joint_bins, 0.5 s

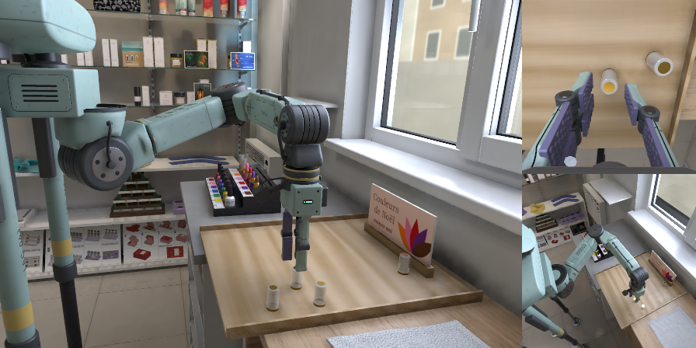R joints -37 105 84 120 -106 -87 -84, 599 -176 74, 0 0 -100, 1 -100 0, 35. Torso joints 610. Base. Camera 390 -801 402, 21 95 -25, 98 -21 2

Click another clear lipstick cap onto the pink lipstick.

129 122 136 131 137 133 126 75 128 128 128 128
